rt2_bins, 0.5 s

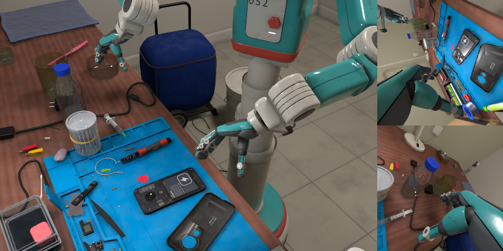R 311 -293 170, 13 0 -99, 1 -100 0, 63, tips 10 -8 81, 14 69 82, 3 70 83, -8 70 80, -19 69 68. L 478 60 160, 62 -6 -78, 20 98 8, 63, tips 10 8 81, 14 -69 82, 3 -70 83, -8 -70 80, -19 -69 68. Camera 867 194 608, -67 -34 -66, -45 89 0

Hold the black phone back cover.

0 128 128 94 128 128 128 0 128 128 128 128 128 128 128 128 128 128 128 128 128 128 128 128 129 93 128 128 128 0 128 128 128 128 128 128 128 128 128 128 128 128 128 128 128
